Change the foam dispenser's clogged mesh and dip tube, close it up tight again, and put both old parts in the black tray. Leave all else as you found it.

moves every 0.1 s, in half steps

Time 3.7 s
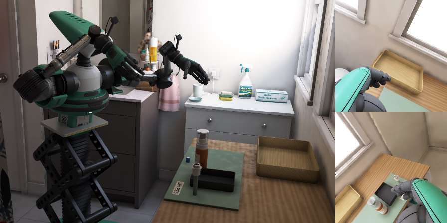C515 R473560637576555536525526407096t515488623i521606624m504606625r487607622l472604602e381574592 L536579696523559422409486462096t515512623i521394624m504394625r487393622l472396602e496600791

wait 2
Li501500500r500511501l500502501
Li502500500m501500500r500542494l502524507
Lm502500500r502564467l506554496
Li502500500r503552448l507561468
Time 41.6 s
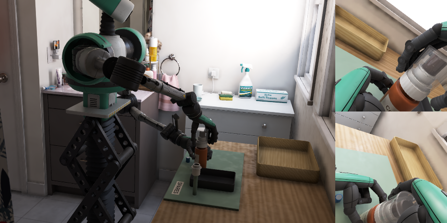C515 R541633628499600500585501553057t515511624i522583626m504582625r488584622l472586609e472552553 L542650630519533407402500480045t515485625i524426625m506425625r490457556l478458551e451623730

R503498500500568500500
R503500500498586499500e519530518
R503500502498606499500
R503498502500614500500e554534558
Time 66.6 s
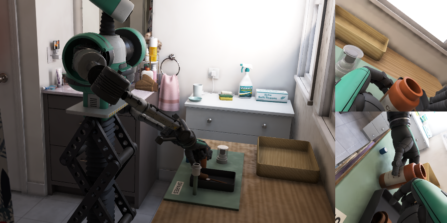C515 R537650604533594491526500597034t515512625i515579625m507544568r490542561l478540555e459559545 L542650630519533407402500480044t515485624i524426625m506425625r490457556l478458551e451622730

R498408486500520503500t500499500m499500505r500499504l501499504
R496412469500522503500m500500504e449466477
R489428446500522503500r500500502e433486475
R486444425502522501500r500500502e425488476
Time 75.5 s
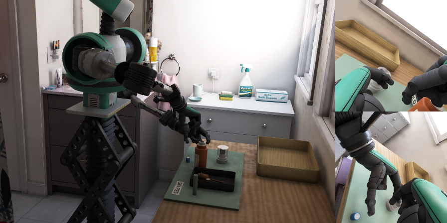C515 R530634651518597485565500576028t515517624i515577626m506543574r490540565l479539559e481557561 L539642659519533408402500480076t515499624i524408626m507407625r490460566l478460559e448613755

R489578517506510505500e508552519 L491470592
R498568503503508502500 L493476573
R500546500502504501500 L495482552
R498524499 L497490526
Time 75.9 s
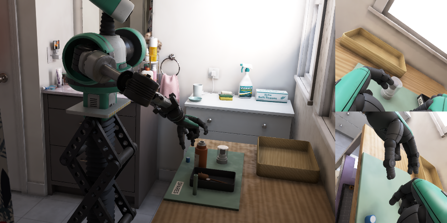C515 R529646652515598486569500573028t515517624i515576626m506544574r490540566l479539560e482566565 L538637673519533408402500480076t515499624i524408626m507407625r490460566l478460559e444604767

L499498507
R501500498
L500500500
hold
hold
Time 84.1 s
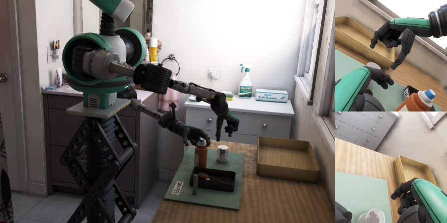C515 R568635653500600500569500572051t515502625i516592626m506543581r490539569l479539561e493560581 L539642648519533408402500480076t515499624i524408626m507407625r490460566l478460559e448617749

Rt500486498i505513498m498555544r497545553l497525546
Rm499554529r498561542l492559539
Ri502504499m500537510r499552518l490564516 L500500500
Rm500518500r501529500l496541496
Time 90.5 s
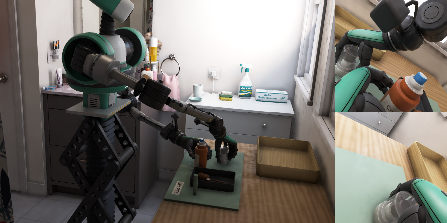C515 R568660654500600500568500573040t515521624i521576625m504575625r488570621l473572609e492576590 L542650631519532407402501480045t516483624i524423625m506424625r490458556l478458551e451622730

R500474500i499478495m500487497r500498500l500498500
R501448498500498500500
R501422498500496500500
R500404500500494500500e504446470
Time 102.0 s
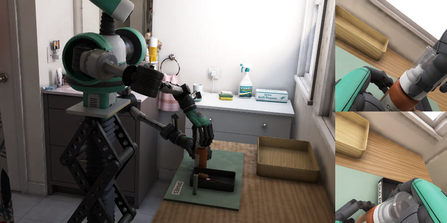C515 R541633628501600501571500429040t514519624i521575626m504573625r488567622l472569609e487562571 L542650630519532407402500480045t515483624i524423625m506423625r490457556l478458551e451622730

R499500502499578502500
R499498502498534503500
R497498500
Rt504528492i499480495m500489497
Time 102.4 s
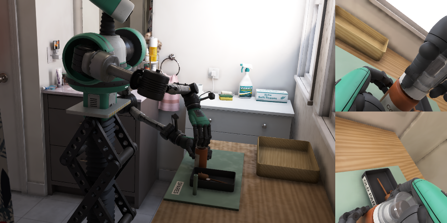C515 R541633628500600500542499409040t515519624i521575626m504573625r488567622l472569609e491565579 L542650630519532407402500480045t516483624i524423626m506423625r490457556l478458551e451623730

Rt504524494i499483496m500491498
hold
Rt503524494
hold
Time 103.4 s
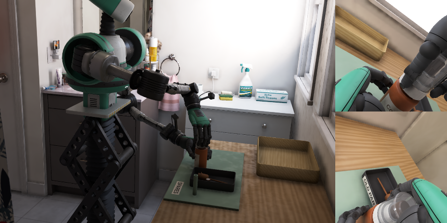C515 R541633628500600500543500410044t516517624i521577626m503575626r488567622l472569609e491565578 L542650630519532407402501480045t516483624i524423626m506423625r490457556l478458551e451623730

R500500500500482500500t500498500i500502500m500502500r500503500l500504500
R500500500500444500500t500493500i500506500m500506500r500511500l500510500
R501500498500406500500i500508500m501507500r500514500l500514500e468464437
R498500499500390500500t499495500i500505500
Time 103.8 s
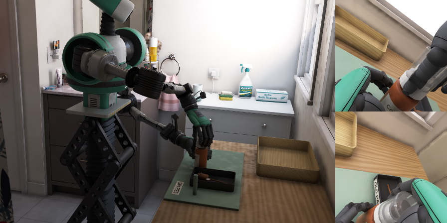C515 R541633628500600500575500434055t516512624i521583626m503581626r488578622l472580610e487561571 L542650630519532407402501480045t516483624i524423626m506423625r490457556l478458551e451623730

R497498498500386500500t499499500i500500499e446462424
R497500500502384501500
R500498500502386501500i500498500e446464442
R500498500503400500500
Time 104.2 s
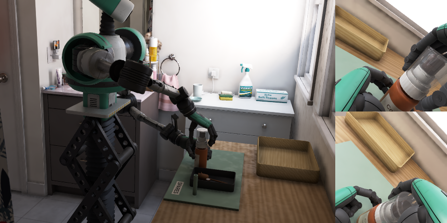C515 R541633628499600499599501513057t515511624i521583625m504583626r488583622l472585609e476553556 L542650630519532407402501480045t516483624i524423626m506423625r490457556l478458551e451622730

R500498500503414500500e484448485
R500500497503422500500
R502498497501436498500
R505498497501448498500
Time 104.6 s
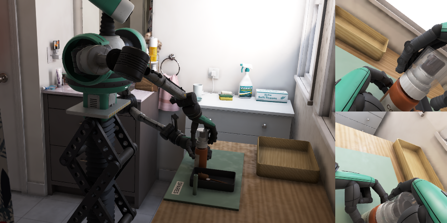C515 R540633628500600499576500565057t515511624i521583626m504583626r488583622l472585609e475543556 L542650630519532407402501480045t516483624i524423626m506423625r490457556l478458551e451623730

R506498499500452500500e503510502
R504498501500452500500e492556488
R500500500500444500500e487586487
R498502499500430500500e496596502
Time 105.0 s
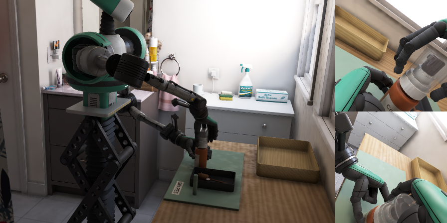C515 R541632628500600499546501589057t515511624i521583626m504583626r488583622l472585609e474552555 L542650630519532407402501480045t516483624i524423626m506423625r490457556l478458551e450622730

R498502499500418500500e512582520
R502500501500406500500
R503500500500394500500
R502498501500386500500e567512583 Lt502457484m500520494
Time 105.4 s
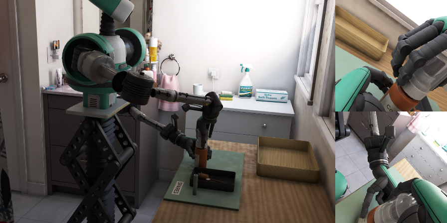C515 R541633628500600500479500598057t515511624i521583626m504583626r488583622l472585609e481565563 L542650630519532407402501480045t516483624i524423626m506423625r490457556l478458551e451623730

R502498501500384500500
R502500501498384499500e563492604
R500500500497384500500e555482605
R504498498496384499500
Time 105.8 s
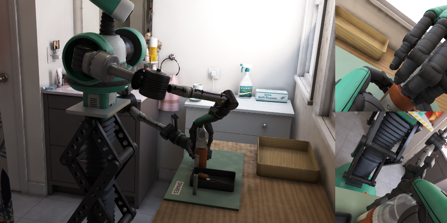C515 R540633628500600502412499548057t515511624i521583626m504583626r488583622l472585609e493564584 L542650630519532407402500480045t516483624i524423626m507423625r490457556l478458551e450622730

R504498498497386498500
R502498497497418498500e517484549
R502498497496464499500
R502498497
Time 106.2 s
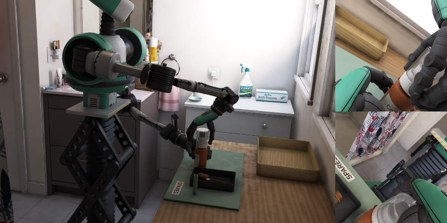C515 R541633628500600501400500492057t515511624i521583626m504583626r488583622l472585609e497562595 L541650630519532407402500480045t515483624i524423626m507423625r490457556l478458551e451622730

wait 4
R501500498
hold
hold
Rt500501500i500499500m500498500r500499500
Rt500505500i500495500m500495500r500495500l500496500
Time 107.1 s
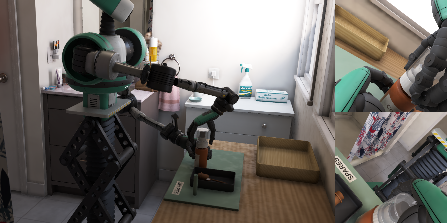C515 R541633628500600500400500492057t515511624i521583626m504583626r488583622l472585609e498562595 L541650630519532407402500480045t515483624i524423626m507423625r490457556l478458551e451622730

R500500500500502500500m500494500
Rt500505500i500495500m500494500r500495500l500496500
R501500498500502500500t500504500i500495500m500494500r500495500l500496500
R501500498500502500500t500504500i500494500m500494500r500495500l500496500
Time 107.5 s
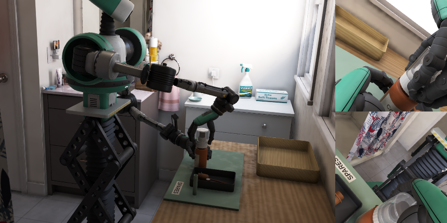C515 R541633628500600500400500493045t515516624i521577626m504576626r488577622l472580609e498562595 L541650630519532407402500480045t515483624i524423626m507423625r490457556l478458551e451622730

R500500500500502500500t500499500i500497500m500499500r500495500l500496500
R500500500500510500500t501512498i500493498m500496498r500495500l500493500
R500500500500550500500t502526494i499487497m500493497r500496500
R500502500500592500500t504536489i499482495m500490496e482510442
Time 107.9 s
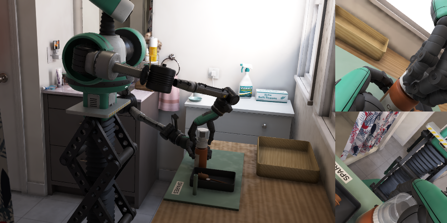C515 R541633628500600500400500509042t514517624i522575625m504574625r488571622l472573609e497563593 L541650631519532407402500480045t515483624i524423626m507423625r490457556l478458551e451622730

R501500498501612498500m500490497
R501500498501616498500t504535489i499480495m501488497r500498500l500498500e459504401
R498500499500616500500t504534490i499479495
R500500500502616501500
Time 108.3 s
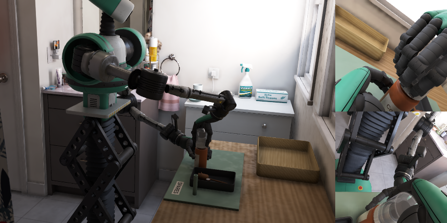C515 R541633628500600499441501581040t514519624i522575625m504575625r488569622l472570609e489564574 L541650630519532407402500480045t515483624i524423626m507423625r490457556l478458551e451623730

R500500500501618498500e432490405
R498500499501616498500
R497500500501602498500e446470439
R499500502501588498500e470444464
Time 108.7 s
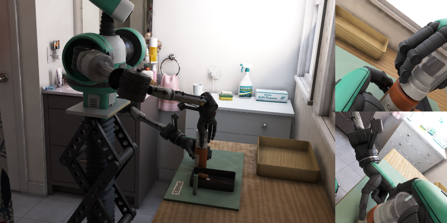C515 R541633628499600499519501598040t515520624i522575625m504575625r488568622l472570609e476561557 L541650630519532407402500480045t515483624i524423626m507423625r490457556l478458551e451623730

R500500503501578498500e494414488
R500500500501566498500
R498500499500554500500
R498500499500548500500e507458511
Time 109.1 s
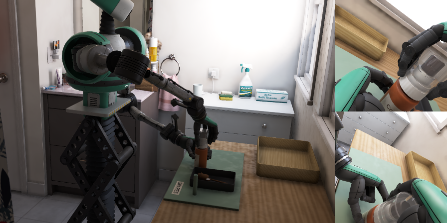C515 R541633628500600500564500577040t515520624i522575625m504575625r488568622l472570609e475545556 L541650630519532407402500480045t515483624i524423626m507423625r490457556l478458551e450622730

R497500500499548502500
R499500502500554503500
R499500502500570500500
R500500500500582500500
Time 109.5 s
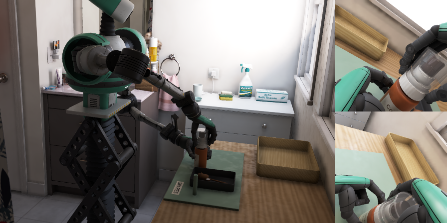C515 R541633628500600500590500544040t514520624i522575625m504575625r488568622l472570609e475547555 L541650630519532407402500480045t515483624i524423626m507423625r490457556l478458551e451623730

R501500498500594500500e522538520
R503500500499608502500
R503500502499616502500e557532563
R502500501497618500500
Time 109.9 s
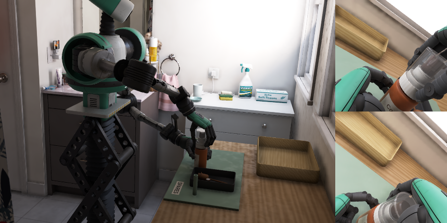C515 R541633628500600501595500470040t514520624i522575625m504575625r488568622l472570609e482555563 L541650630519532407402500480045t515483624i524423626m507423625r490457556l478458551e451622730

R500500500497618500500
R500500500499618502500e545542582
R500500500499588502500t506533489i498479495 Lt504457484
R499500502499540502500
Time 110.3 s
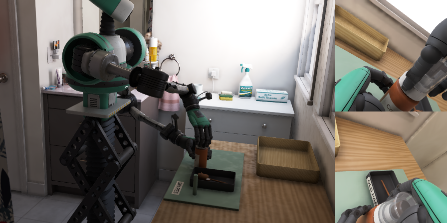C515 R541633628501600500546500411040t514520624i522575625m504575625r488568622l472570609e491563578 L542650630519532407402500480045t515483624i524423626m507423625r490457556l478458551e451622730

hold
R497500498500502503500
hold
hold
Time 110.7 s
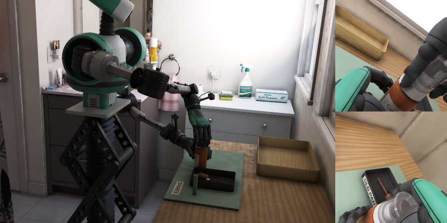C515 R541633628500600500542500409040t517520624i522576625m504575625r488568622l472570609e491564579 L541650630519532407402500480045t516483624i524423626m507423625r490457556l478458551e451622730

hold
R500498500500500500500t501524494i499484497m500491498
Rt500507499i500495499m500497499
R500500500500498500500t500499500i500501500m500501500r500501500l500501500
Rt500499500i500501500r500502500l500502500
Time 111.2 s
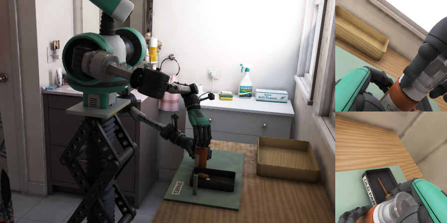C515 R541633628500600500543500410044t517518624i522577625m504576626r488568622l472570609e491564579 L542650630519532407402500480045t516483624i524423626m507423625r490457556l478458551e451622730

R500500500500492500500t500499500i500502500m500502500r500503500l500503500
R500500500500480500500t500498500i500502500m500502500r500503500l500503500
R500500500500444500500t500493500i500506500m500506500r500508500l500508500
R501500498500408500500t499492500i499507500m500507500r500512500l501511500e468464437
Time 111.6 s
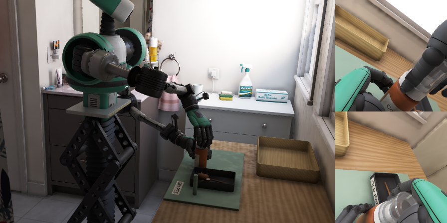C515 R541634628500600500568500426052t517513624i522581626m504580626r488575622l472577610e490562575 L542650630519532407402500480045t516483624i524423626m507423625r490457556l478458551e451622730

R498498499500390500500t499495500i499504500m500504500r500511500
R498498499502386501500t499498500i499500500l500506500e447460425
R498498499502384501500t499500500
R500498500502386501500e448464443
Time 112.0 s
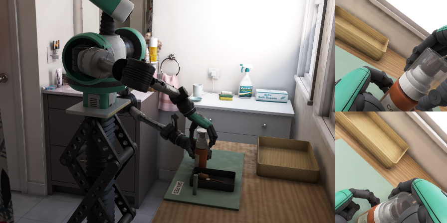C515 R541633628499600499600501502058t516510624i521583626m504583626r488583622l472585610e479554560 L541650630519532407402500480045t516483624i524423626m507423625r490457556l478458551e451622730

R500500500503400500500t499501500
R500498500503414500500e487452490
R500498500503422500500
R504496498501438498500e515440522
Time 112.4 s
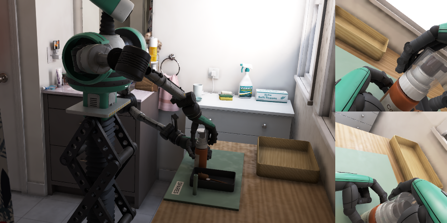C515 R541634628499600499579501561057t515511624i521583626m504583626r488584622l472585610e476544556 L541650630519532407402500480045t516483624i524423626m507423625r490457556l478458551e450622730

R504498498501452498500e512464517
R504498498501458498500e498514496
R503498500500458500500e486556479
R500500497500456500500 Le498500499
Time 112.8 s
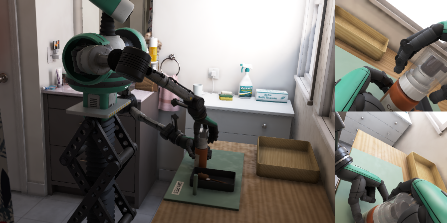C515 R541634628500600499556501583057t515511624i521583626m504583626r488584622l472585610e476545556 L541651630519532407402501480045t516483624i524423626m507423625r490457556l478458551e451623730

R500502500500442500500e489588491
R503494502501424498500e498594506
R498506496500414503500
R500502500500402500500
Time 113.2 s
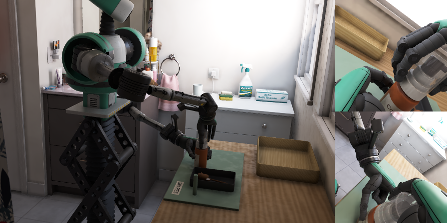C515 R541633627500600500502500600057t515511624i521583626m504583626r488584622l472585610e477561558 L541650630519532407402500480045t516483624i524423626m507423625r490457556l478458551e450622730

R502500501500390500500
R502500501500384500500e569508590
R502500501500384500500
R502498501498384499500
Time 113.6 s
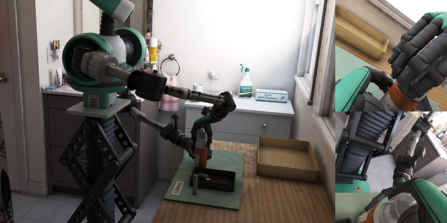C515 R541633628500600502426499567057t515511624i521583626m504583626r488584622l472585610e489565575 L541650630519532407402500480045t516483624i524423626m507423625r490457556l478458551e450623730

R500500500496384499500e548484604
R501500498496384499500
R504498498497396498500
R503500500496436499500e510488539
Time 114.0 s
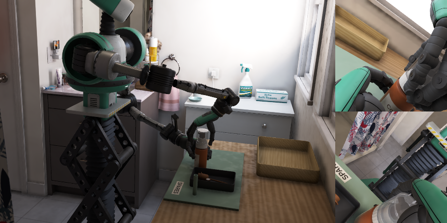C515 R541633628500600501400500496057t515511624i521583626m504583626r488584622l472585610e497563594 L541650630519532407402500480045t516483624i524423626m507423625r490457556l478458551e450622730

R502498497
hold
hold
Rt500503500i500497500m500496500r500497500l500498500 Lt503457484i498522495m498520495
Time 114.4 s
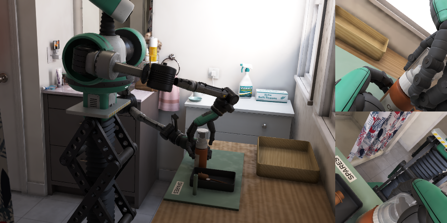C515 R541633628500600500400500492057t515511624i521583626m504583626r488583622l472585610e498562596 L541650630519532407402500480045t516483624i524423626m507423625r490457556l478458551e451623730

R502500501500502500500t500505500i500495500m500495500r500495500l500497500
Rt500505500m500495500l500497500
R500500500500502500500t500504500i500495500m500494500r500495500l500497499
Rt500504500i500495500m500494500r500495500l500497499
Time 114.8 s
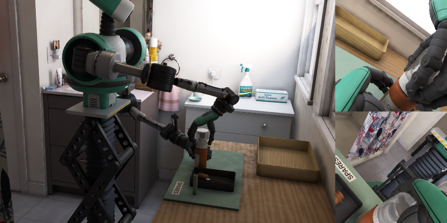C515 R541633628500600500400500493046t515515624i521577626m504576626r488578622l472581609e498562596 L541650630519532407402501480045t516483624i524423626m506423626r490457556l478458551e451623730

R500500500500502500500t500499500i500494500m500494500r500495500l500496500
Ri500499500m500497500r500495500l500494500
R501500498500510500500t501513498i500494499m500497499r500494500l500492500
R501500498501550498500t502528494i500488497m500494498
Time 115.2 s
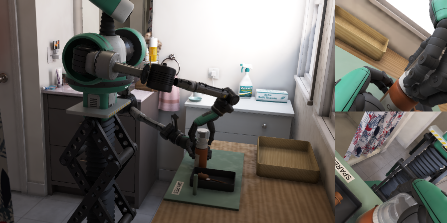C515 R541633628500600500400500501043t515516624i521575626m504574626r488571622l472573609e498562595 L541650631519532407402500480045t516483624i524423626m506423626r490457556l478458551e451623730

R500502500501592498500t503537489i500482495m501491496e482506439
R500502497500612500500m501490497
R500500497500616500500t504535489i499479495m501488496r500498500l500498500e460502402
R498500499500618500500
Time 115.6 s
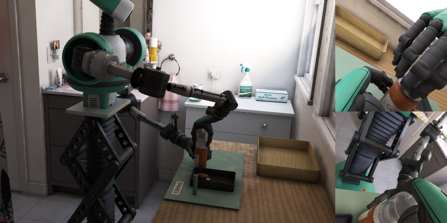C515 R541633628500600499432501574040t514519624i522575625m504574625r488568622l472570609e492563579 L541650630519532407402501480045t515483624i524423626m506423626r490457556l478458551e450622730

R497500500500618500500e435498395
R498500499501616498500e431488404
R498500499501614498500
R497500500503600500500e446470439
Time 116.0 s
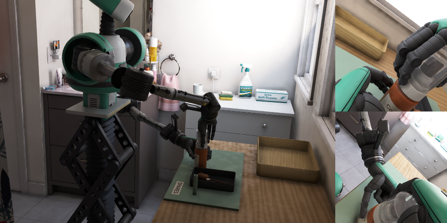C515 R541634628499600499511501599040t514519624i521575625m504574625r488567622l472570609e479561560 L541650630519532407402501480045t515483624i524423626m506423626r490457556l478458551e451622730

R499500502503584500500e469450462
R499500502501576498500
R499500502498566499500
R499500502500556500500t506534490e507438508
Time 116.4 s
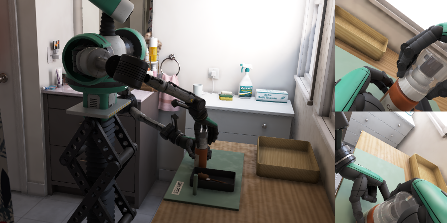C515 R541634628500600499560501580040t514519624i521575625m504574625r488567622l472570609e474550555 L541650630519532407402501480045t515483624i524423626m506423626r490457556l478458551e451623730

R499500502500550500500 Le498498496
R497500500500548500500
R497504500500556500500 L500504500
R499502502500570500500
